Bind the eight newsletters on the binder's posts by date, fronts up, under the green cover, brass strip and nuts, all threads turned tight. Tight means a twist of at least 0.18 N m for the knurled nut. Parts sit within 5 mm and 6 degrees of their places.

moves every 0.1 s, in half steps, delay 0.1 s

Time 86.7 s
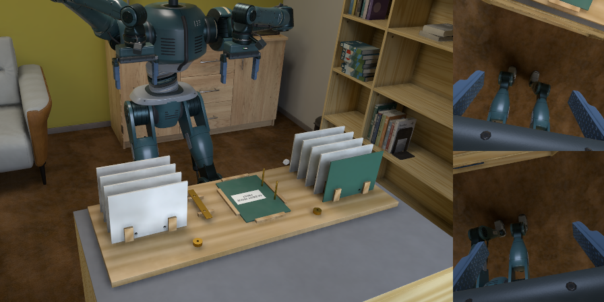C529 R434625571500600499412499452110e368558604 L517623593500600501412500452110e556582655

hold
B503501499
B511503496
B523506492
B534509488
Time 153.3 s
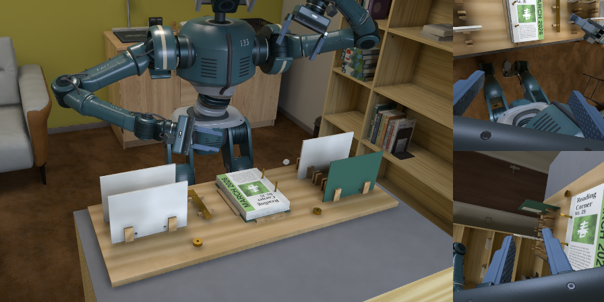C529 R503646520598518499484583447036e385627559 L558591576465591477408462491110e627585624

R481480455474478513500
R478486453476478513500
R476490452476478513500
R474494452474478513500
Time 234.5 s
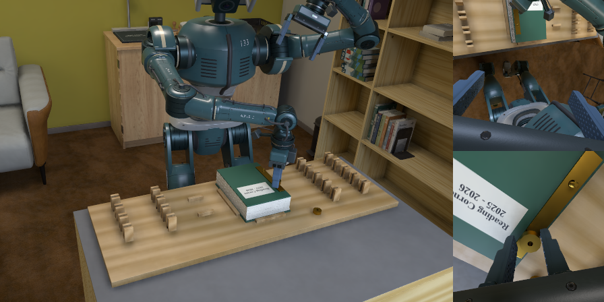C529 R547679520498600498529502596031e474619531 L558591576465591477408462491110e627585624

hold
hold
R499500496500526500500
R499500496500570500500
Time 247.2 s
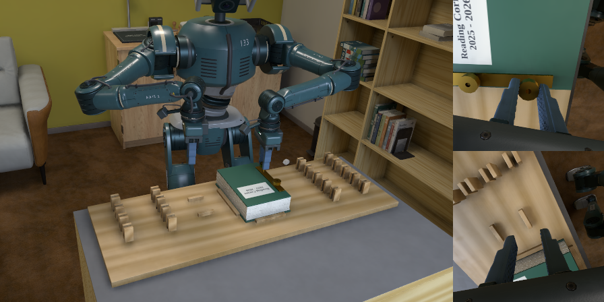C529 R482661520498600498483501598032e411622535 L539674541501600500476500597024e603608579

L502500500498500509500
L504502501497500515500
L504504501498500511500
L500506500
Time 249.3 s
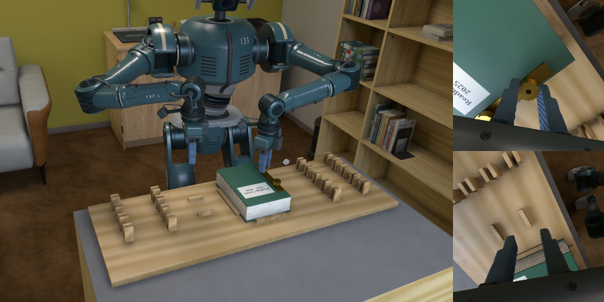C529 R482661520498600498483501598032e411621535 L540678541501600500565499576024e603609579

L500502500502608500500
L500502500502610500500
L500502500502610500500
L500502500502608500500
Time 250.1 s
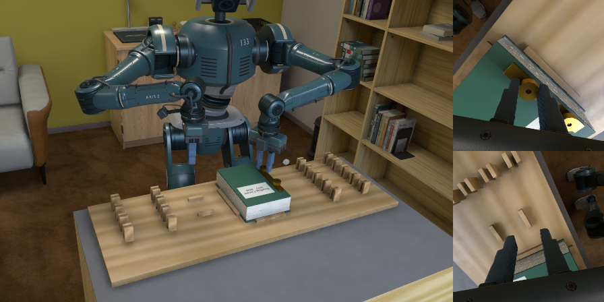C529 R482662520498600499483501598032e411622535 L540678541501600500570500429024e603607578

L500500500500610500500
L500500500500610500500
L500500500502608500500
L500500500502608500500
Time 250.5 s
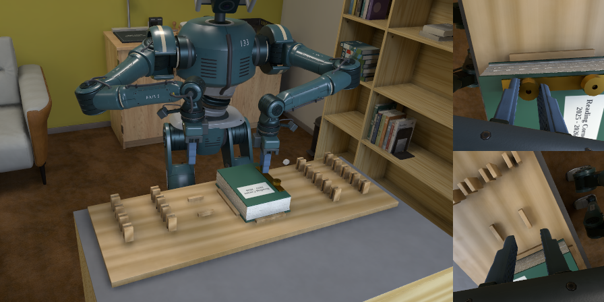C529 R482661520498600498483501598032e411622535 L540678541501600500496500400024e603607578

L500500500502610500500e498492498
L500500500502610500500
L500500500502608500500
L500500500502608500500
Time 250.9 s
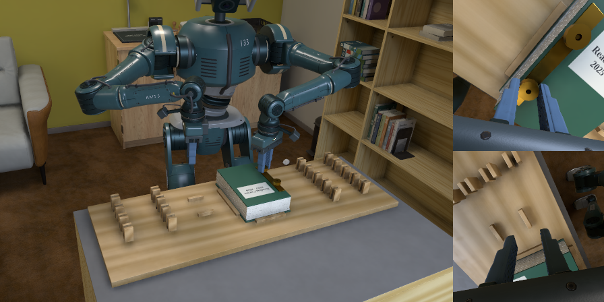C529 R482661520498600498483501598032e411622535 L540678541501600500424500436024e603606578

L500500500502610500500
L500500500502608500500
L500500498502608498500e493492495
L500500498502610498500
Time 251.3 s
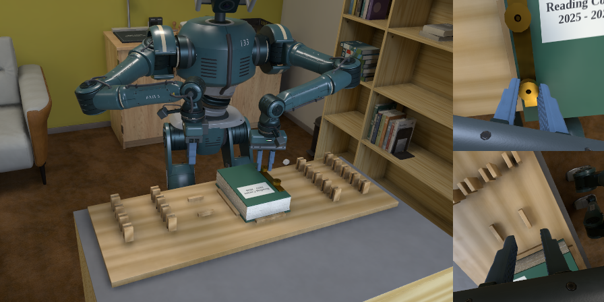C529 R482661520498600498483501598032e411622535 L540678541501600500401500513024e603605578

L500500498502610500500
L500500498500600500500
L500500498500562500500
L500500498500522500500
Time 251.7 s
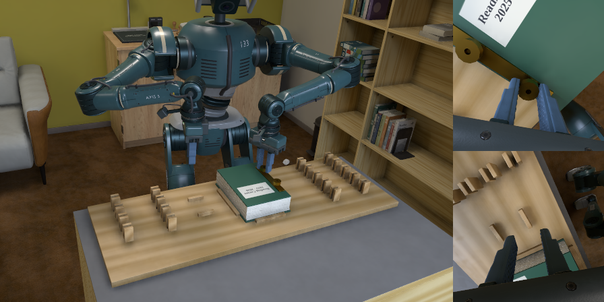C529 R482661520498600498483501598032e411622535 L540678541501600501431500572024e602605578

hold
hold
L500500498500500500510
L500500498500500500507
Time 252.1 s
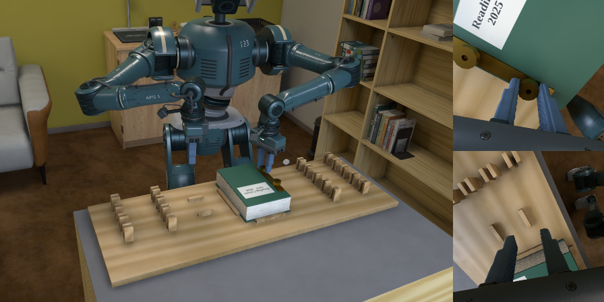C529 R482661520498600498483501598032e411622535 L540678541501600501432500574024e602605578

L500500500
hold
L500500502500490500500
L500500500500452500500
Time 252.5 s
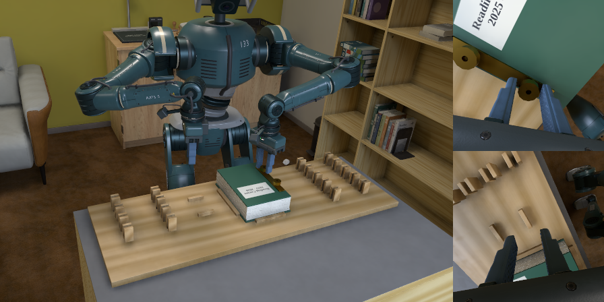C529 R482661520498600498483501598032e411622535 L540678541501600501430500572031e602605578

L500500500498414500500e500496500
L500500500498394500500
L500502500500392500500
L500502500500392500500
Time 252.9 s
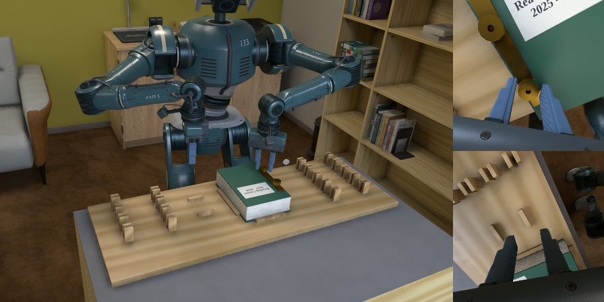C529 R482661520498600499483501598032e411622535 L540678541501600500400501507031e602605578

L500500500500390500500
L500500500500390500500
L500500500498390500500e500498500
L500500500498392500500
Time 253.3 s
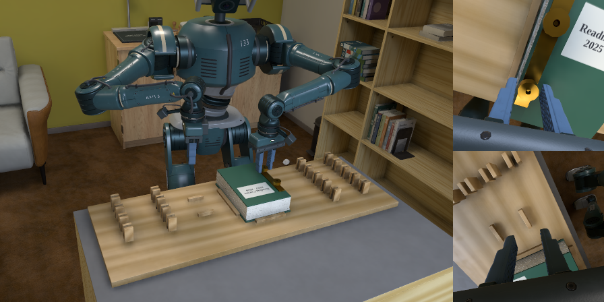C529 R482661520498600498483501598032e411622535 L540678541501600501421501439031e602606578

L500498500500392500500
L500500500500392500500
L500500500500390498500
L500500500500390500500e500500498
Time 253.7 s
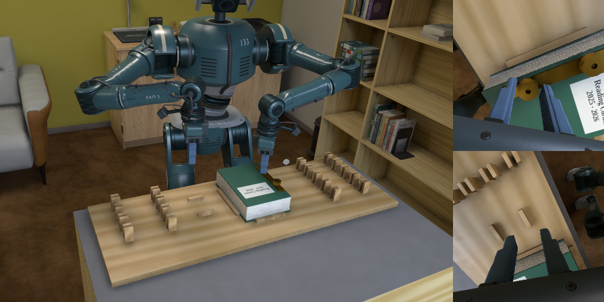C529 R482661520498600498483501598032e411622535 L540678541501600501492501400031e603606578

L500500500498392500500
L502500500498392498500
L500500500498390500500
L498500500500392500500
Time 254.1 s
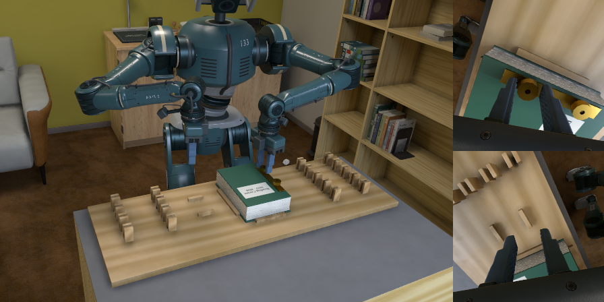C529 R482661520498600498483501598032e411622535 L540678541501600500568499427031e603607578

L500500500500392500500e497496496
L500500500498392500500
L500500500498390500500
L500500500500392500500
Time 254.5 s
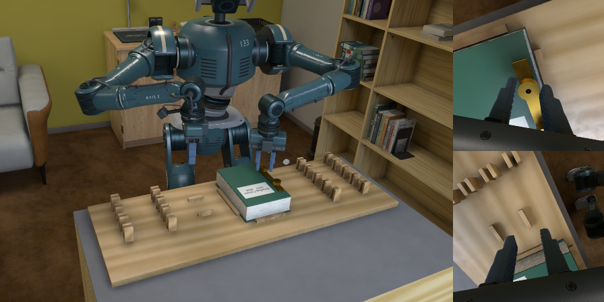C529 R482661520498600498483501598032e411622535 L540678541501600500599499511031e603607578

L500500500500390500500
L500500500500390500500
L500500500500392500500
L500500500500390500500
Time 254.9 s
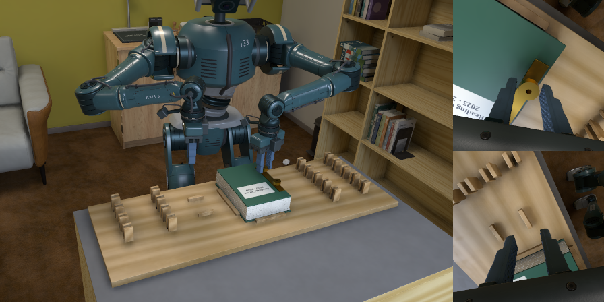C529 R482661520498600498483501598032e411622535 L540678541501600501559499581031e603609579

L500500500500390498500e500500500
L500500500498392498500
L500502500498400500500
L500502500500438500500
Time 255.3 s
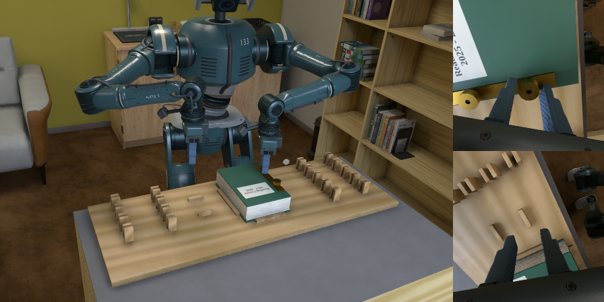C529 R482662520498600498483501598032e411621535 L540678541501600500482500598031e603610579

L500500500500478500500
hold
L500500500500500500469
hold
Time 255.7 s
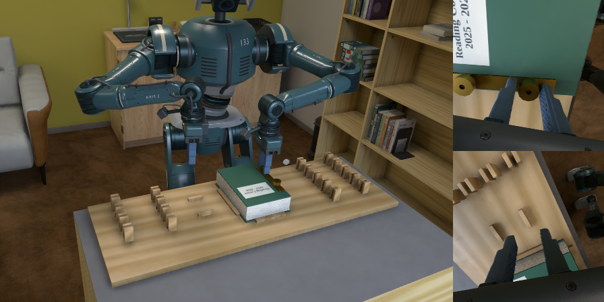C529 R482661520498600498483501598032e411621535 L540678541501600500473500596031e603610579

hold
hold
L500500500500508500500
L500500500500546500500
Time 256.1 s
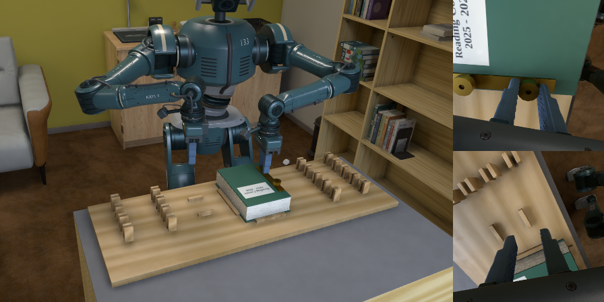C529 R482661520498600498483501598032e411621535 L540678541501600500473500596024e603610579

L500500500500588500500e500488498
Re500498498 L500500500502606500500
L500500500502610500500
L500500500502610500500
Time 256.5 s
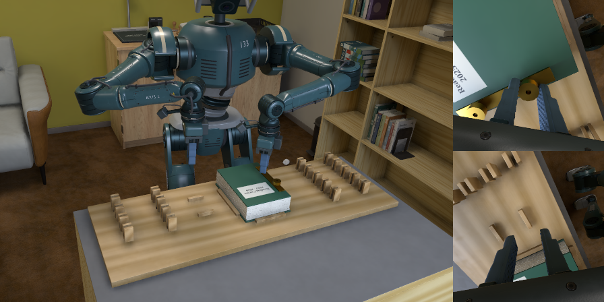C529 R482661520498600498483501598032e411621534 L540678541501600500546499589024e603608578

L500500500502608500500
L500500500502608500500
L500500500502610500500
L500500500502610500500
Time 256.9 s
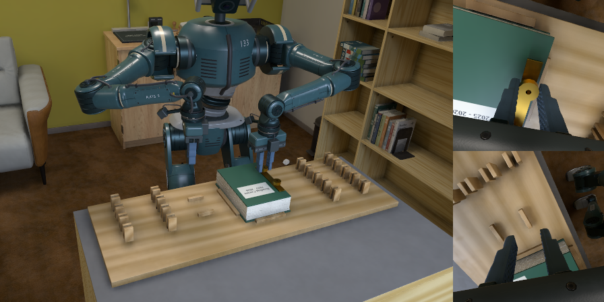C529 R482661520498600498483501598032e411621535 L540678541501600500597499526024e603608579

L500500500502610500500
L500500500502610500500
L500500500500610500500e497488496
L500500500500610500500
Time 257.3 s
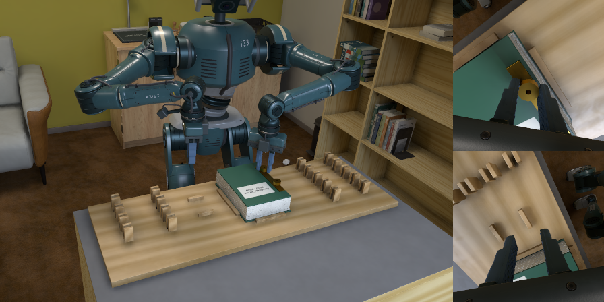C529 R482661520498600498483501598032e411621535 L540678541501600500584500446024e603607578

L500500500500608500500
L500500500500608500500
L500500500502610500500
L500500500502610500500
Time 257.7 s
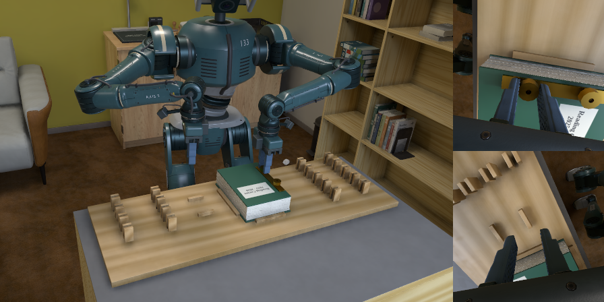C529 R482661520498600498483501598032e411621535 L540678541501600500517500401024e603606578

L500500500502610500500
L500500500502608500500
L500500500502608500500
L500500500502610500500e500492500
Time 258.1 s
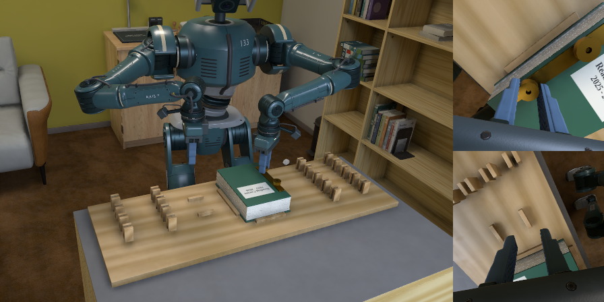C529 R482661520498600498483501598032e411621535 L540678541501600500439500421024e603606578

L500500500502610500500
L500500500502608500500
L500500500502610500500
L500500500502610500500
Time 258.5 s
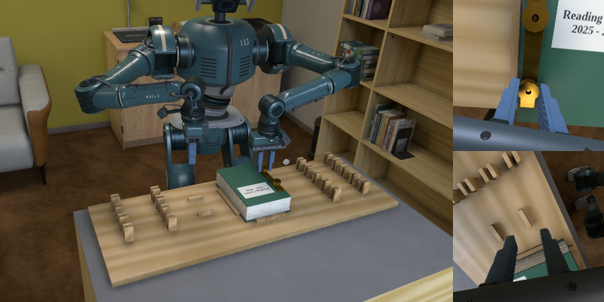C529 R482661520498600498483501598032e411621535 L540678541500600500400500492024e603606578

L500500500502610498500
L500500500502608498500
L500500500500602500500e500492500
L500500500500564500500
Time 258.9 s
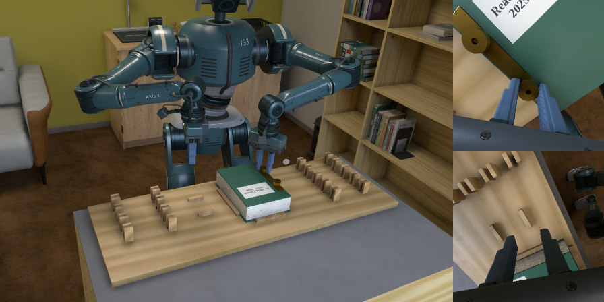C529 R482661520498600498483501598032e411621535 L540678541501600500425500566024e603605578

hold
L500500500500504500500
hold
hold
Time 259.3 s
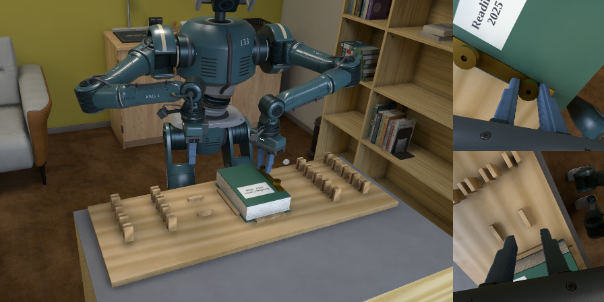C529 R482661520498600498483501598032e411621535 L540678541501600500432500574024e602605578

L500498500500500500510
L500498500500500500507
L500500500
hold
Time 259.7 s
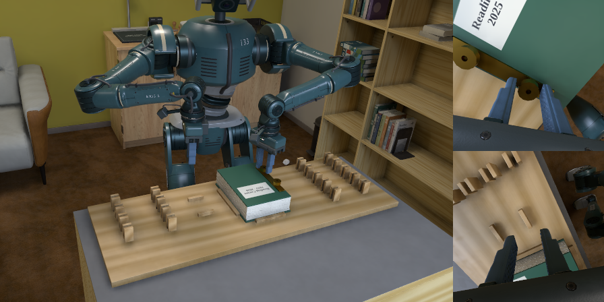C529 R482661520498600498483501598032e411621535 L540678541501600500433500574031e602605578

L500500500500492500500
L500500500500452498500
L500500500500412498500
L500500500500396500500
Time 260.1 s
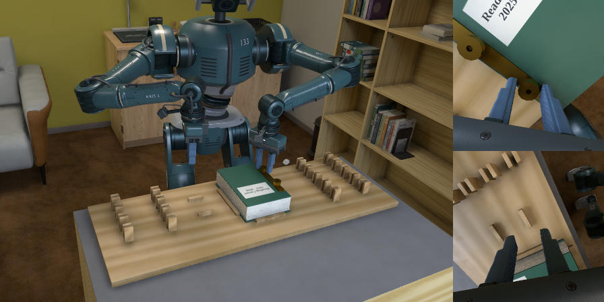C529 R482661520498600498483501598032e411621535 L540678541501600500411501546031e602605578

L502500500498392500500
Re500502500 L502500500498390500500e500498500
L500500500500392500500
L498500500500392500500
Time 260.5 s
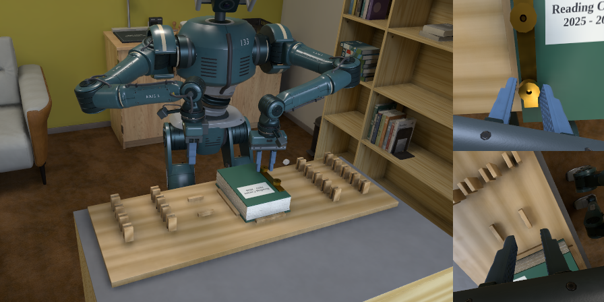C529 R482661520498600498483501598032e411621535 L540678541501600501406501467031e602605578

L500500500498390500500
L500500500498390500500
L500500500500390500500e502500500
L500500500500392500500
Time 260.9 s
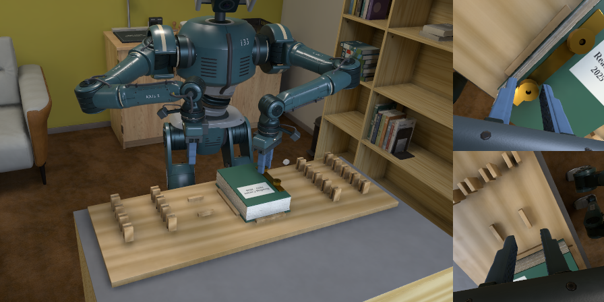C529 R482661520498600498483501598032e411621535 L540678541501600501462501408031e603606578

L500500500498392500500
L500500500498390500500
L500500500500390500500e497500496
L500500500500390500500
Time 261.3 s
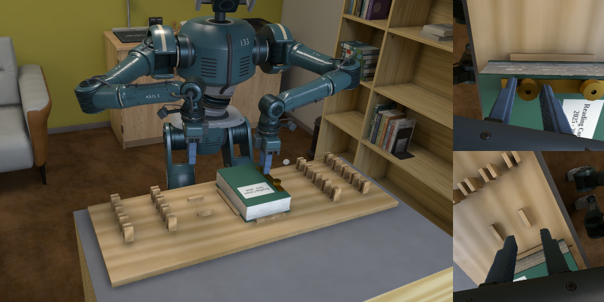C529 R482661520498600498483501598032e411621535 L540678541501600501542500409031e603607578

L500500500500392500500
L500500500498392500500
L500500500498392498500
L500500500500390500500
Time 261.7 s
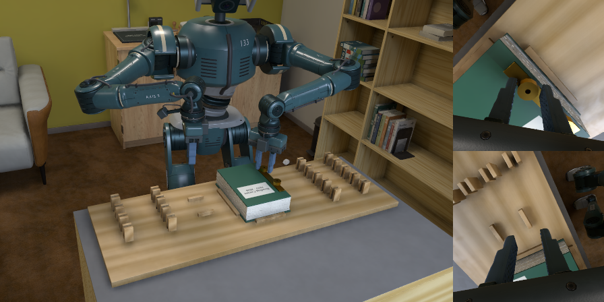C529 R482661520498600498483501598032e411621535 L540678541501600500595499470031e603608578

L498500500500390500500e500496498
L500500500500392500500
L500500500500392500500
L500500500500392500500
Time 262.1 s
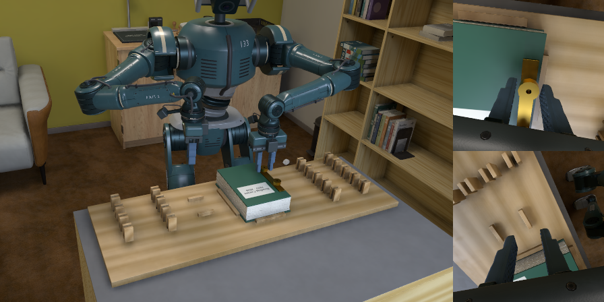C529 R482661520498600498483501598032e411622534 L540678541501600501587499550031e603608578

L500500500498390498500
L500500500498390498500
L500500500500392500500
L500500500500390500500
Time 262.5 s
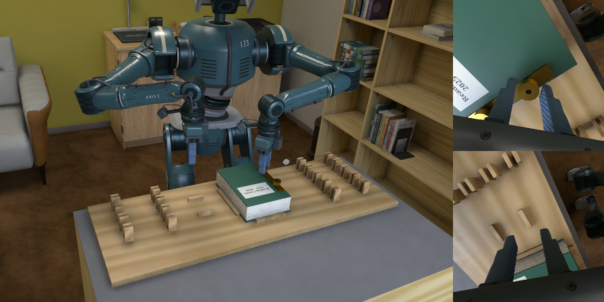C529 R482661520498600498483501598032e411621535 L540678541501600500522499598031e603609579

L500500500500398500500
L500500500500436500500
hold
hold
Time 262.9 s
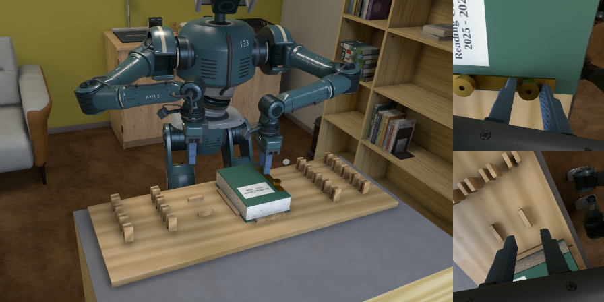C529 R482661520498600498483501598032e411621535 L540678541501600501473500596031e603610579

L500500500500500500469
hold
hold
hold
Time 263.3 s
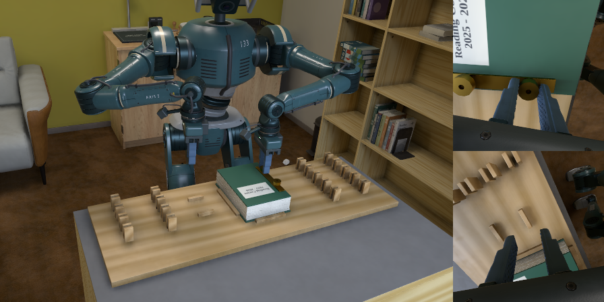C529 R482661520498600498483501598032e411622535 L540678541501600501473499596025e603610579

L500500500498508500500
L500500500500546500500e500492500
L500500500500588500500
L500500500500606500500
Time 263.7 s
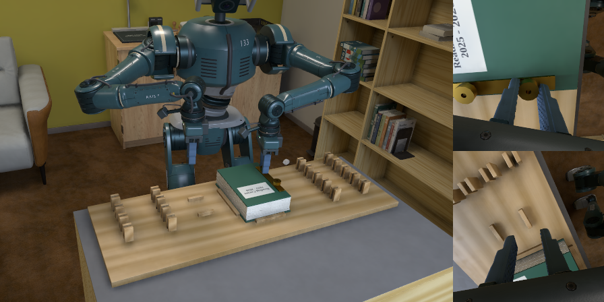C529 R482661520498600498483501598032e411621535 L540678541501600500507500600024e603609579

L500500500500608500500
L500500500502608500500
L500500500502608500500
L500500500502610500500e497488496
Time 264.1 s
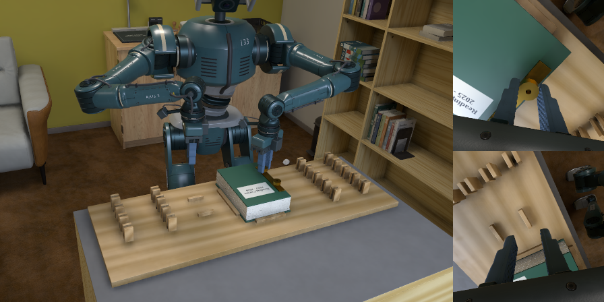C529 R482661520498600498483501598032e411621535 L540678541501600500578499563024e603609579

L500500500502612500500
L500500500502610500500
L500500500502608500500
L500500500502610500500
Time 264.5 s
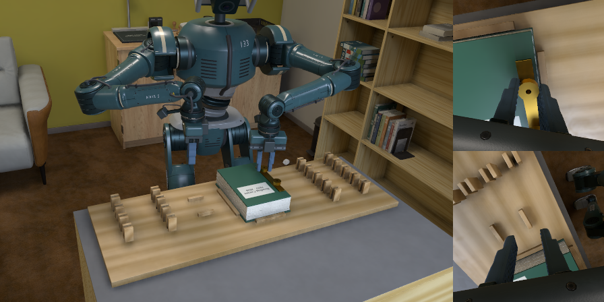C529 R482661520498600498483501598032e411621534 L540678541501600500599500485024e603608578

L500500500500610500500
L500500500500610500500e498492498
L500500500500608500500
L500500500500608500500
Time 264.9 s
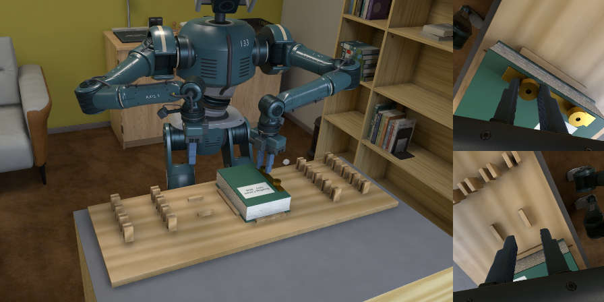C529 R482661520498600498483501598032e411621535 L540678541501600500556500417024e603607578

L500500500500610500500
L500500500502610500500
L500500500502610500500
L500500500502610500500e498494498
